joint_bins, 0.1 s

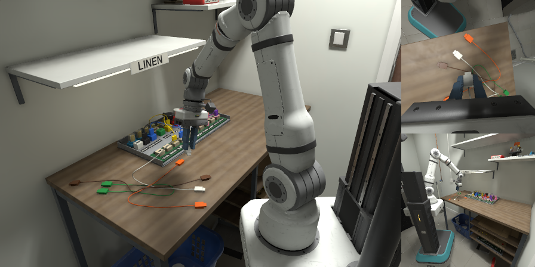R joints 57 14 121 19 57 -23, 320 -291 157, 14 29 -95, 70 64 31, 21. Torso joints 471. Base. Camera 268 553 651, 1 -88 -47, -100 1 -4

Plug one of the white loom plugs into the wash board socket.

135 116 135 143 111 111 0 128 128 128 128
